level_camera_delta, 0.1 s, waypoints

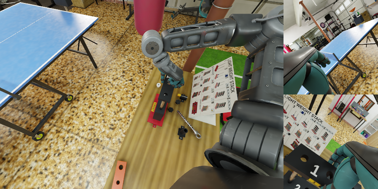R 138 420 307, 0 100 0, 94 0 -34, 50, tips 16 13 124, 24 78 125, 7 78 125, -11 43 56. L -481 397 -69, -27 92 28, 65 39 -65, 96, tips 15 12 123, 21 -106 124, 4 -106 125, -13 -107 122. Base. Head -45 60. Camera 763, 0 87 50, 100 0 0

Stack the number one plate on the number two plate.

R500504501500500500485t504545485i498478495m498478493r500500500 L500499501500499499500 B500500500 E495501
